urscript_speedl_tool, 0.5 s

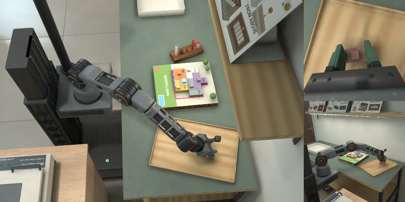R 249 1429 595, 68 72 16, 23 1 -97, 42. Base. Camera 1485, -2 86 51, 100 2 0

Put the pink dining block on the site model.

speedl(in_tool([-0.002, -0.001, 0.003, 0.00, 0.00, 0.00]), a=5)
rq_move(250)
set_base([0.000, 0.000, 0.000])
